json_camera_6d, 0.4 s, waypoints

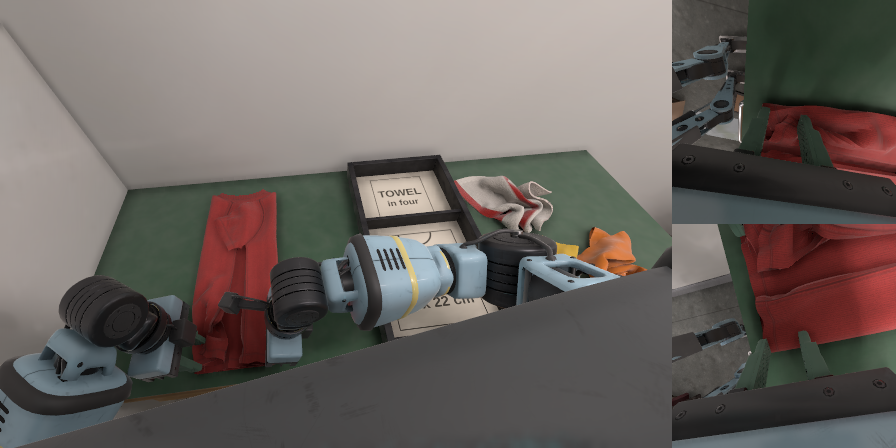R -113 219 553, -31 62 72, -12 -78 62, 36. L -249 229 544, 17 59 79, -13 -78 61, 35. Base. Head -15 52. Camera 1399, 0 -61 -79
{"right": {"position": [-0.113, 0.219, 0.553], "rotation": [-0.944, -0.101, -0.315, -0.123, -0.776, 0.618], "gripper": 0.036}, "left": {"position": [-0.249, 0.229, 0.544], "rotation": [-0.977, 0.204, 0.056, -0.128, -0.782, 0.610], "gripper": 0.035}, "base": [0.000, 0.000, 0.000], "head": [-0.263, 0.909]}

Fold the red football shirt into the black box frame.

{"right": {"position": [-0.113, 0.220, 0.554], "rotation": [-0.944, -0.101, -0.314, -0.123, -0.776, 0.618], "gripper": 0.036}, "left": {"position": [-0.249, 0.229, 0.545], "rotation": [-0.977, 0.204, 0.056, -0.128, -0.782, 0.610], "gripper": 0.032}, "base": [0.000, 0.000, 0.000], "head": [-0.263, 0.909]}
